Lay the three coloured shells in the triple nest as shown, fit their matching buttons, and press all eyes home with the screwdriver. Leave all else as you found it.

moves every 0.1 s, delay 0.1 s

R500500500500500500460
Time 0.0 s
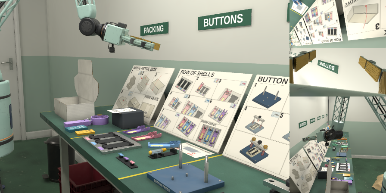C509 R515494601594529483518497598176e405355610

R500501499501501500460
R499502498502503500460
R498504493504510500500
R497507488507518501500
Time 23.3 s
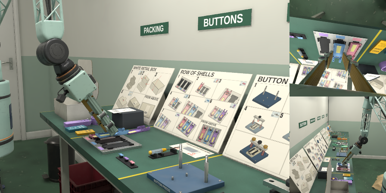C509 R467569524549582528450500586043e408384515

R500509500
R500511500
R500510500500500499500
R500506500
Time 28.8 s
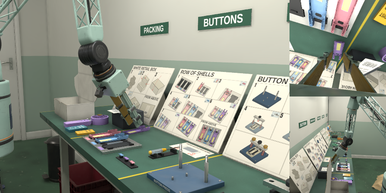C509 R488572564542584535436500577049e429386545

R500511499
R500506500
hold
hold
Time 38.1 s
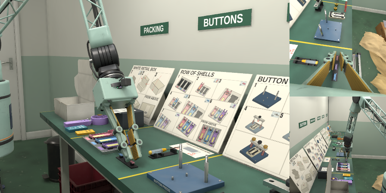C509 R492574467529583452414500449016e429395529

hold
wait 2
R500500500500500500484
hold
hold
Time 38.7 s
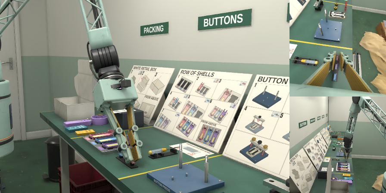C509 R492575467529583452414500449016e429396529

hold
hold
hold
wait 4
R500497500
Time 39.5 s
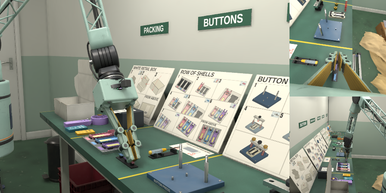C509 R492575467529583452414500449006e429396529

R500491500
R499488501
R499488502
R497491509
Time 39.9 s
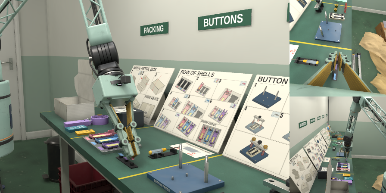C509 R492572467529583452414500449006e428393530

R493495522
R489499536
R486501547499501501500
R484501552
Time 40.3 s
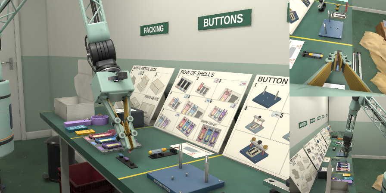C509 R488570478530582452414501449006e427389535

R483501554
R482501554501501501500
R483501554
R483501553
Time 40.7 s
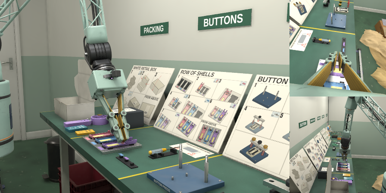C509 R481569501529582451414501449006e431386550

R483501554
R483501554
R483501554501501501500
R483502552
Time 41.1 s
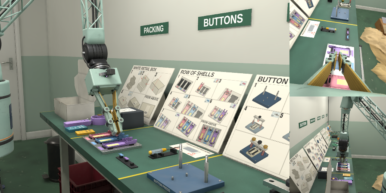C509 R474569524529582451414501449006e434383567

R485502548
R488502537501501502500
R493501523
R497501511
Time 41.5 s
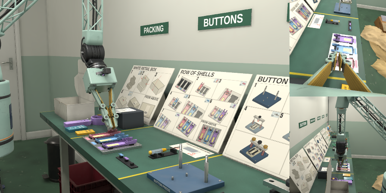C509 R468570542528582451413500450006e436383583

hold
R500500500500500500500
hold
hold
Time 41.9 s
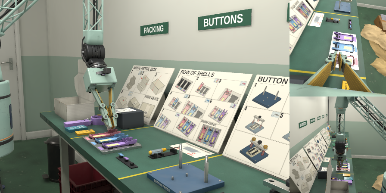C509 R467570544528583451413500451006e436382586

hold
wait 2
R500502500
R500503500
R501506500
